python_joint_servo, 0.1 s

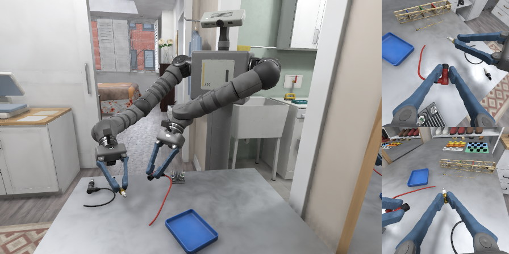R joints 49 18 -38 54 -106 54 -78, 769 -81 78, 50 73 -47, 84 -54 6, 8. L joints 90 9 -119 90 -161 68 83, 659 -31 83, 70 -10 -71, -12 -99 2, 16. Camera 1204 357 456, -87 -40 -29, -42 91 3
right.servo_j([0.847, 0.323, -0.668, 0.941, -1.850, 0.951, -1.361])
right.gripper.move(0.008)
left.servo_j([1.575, 0.166, -2.079, 1.571, -2.807, 1.189, 1.455])
left.gripper.move(0.016)

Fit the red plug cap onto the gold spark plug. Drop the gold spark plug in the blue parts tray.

right.servo_j([0.884, 0.346, -0.686, 0.938, -1.804, 1.040, -1.524])
right.gripper.move(0.000)
left.servo_j([1.585, 0.266, -2.074, 1.609, -2.800, 0.962, 1.390])
left.gripper.move(0.000)
